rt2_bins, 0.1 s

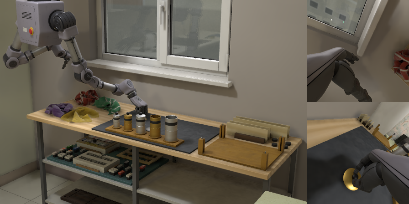R 488 -363 38, 0 0 -100, 34 -94 0, 3, tips 14 33 124, 22 59 125, 5 44 71, -11 40 63, -27 38 56. L 380 337 285, 21 55 -81, -94 -10 -31, 96, tips 15 12 123, 26 -105 124, 5 -106 125, -16 -106 122, -40 -102 103. Base. Camera -1298 -2534 970, 63 72 -28, 76 -65 1

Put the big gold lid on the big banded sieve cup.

0 128 128 132 128 128 128 255 128 128 128 128 128 128 128 128 127 128 128 128 128 128 127 128 128 128 128 128 128 0 128 128 128 128 128 128 128 128 128 128 128 128 128 128 128 128 128 128
